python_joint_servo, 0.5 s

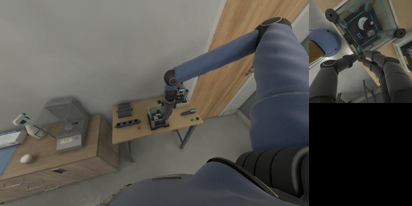R joints 103 44 -126 128 -64 -12 -154, 578 -247 165, 5 -3 -100, 80 -59 6, 14, tips 0 -19 176, 15 18 178, -15 18 178. Torso joints 892. Base. Head -14 48. Camera 133 -27 856, 65 -16 -75, -25 -97 0
arm.servo_j([1.800, 0.767, -2.200, 2.229, -1.123, -0.209, -2.695])
arm.gripper.move(0.014)
arm.move_thumb(0.000, -0.019, 0.176)
arm.move_index(0.015, 0.018, 0.178)
arm.move_middle(-0.015, 0.018, 0.178)
torso.move(0.892)
base.move(0.000, 0.000, 0.000)
head.move(-0.250, 0.838)

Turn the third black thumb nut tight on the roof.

arm.servo_j([1.759, 0.752, -2.141, 2.193, -1.192, -0.158, -1.789])
arm.gripper.move(0.001)
arm.move_thumb(0.000, 0.006, 0.164)
arm.move_index(0.015, -0.001, 0.170)
arm.move_middle(-0.015, -0.003, 0.169)
torso.move(0.893)
head.move(-0.249, 0.838)
